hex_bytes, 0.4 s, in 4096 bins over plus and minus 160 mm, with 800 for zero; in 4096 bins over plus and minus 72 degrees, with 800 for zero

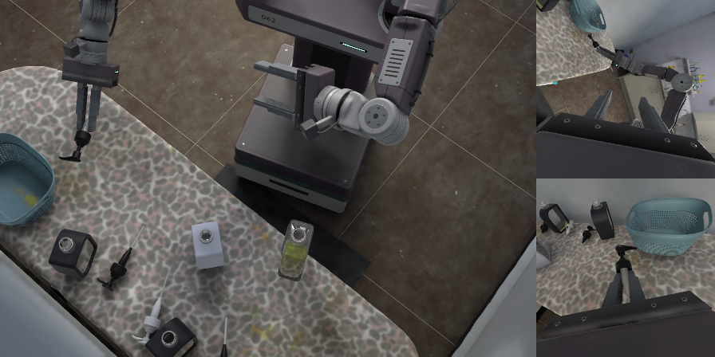R -375 1311 690, -14 63 -77, -98 0 18, 14. L 14 1038 636, -74 42 52, 1 -77 64, 56. Camera 2107, 2 92 40, 100 -2 0

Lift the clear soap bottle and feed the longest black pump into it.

A054D251092B8B06E1E9389780F8B27B47CB7927D7
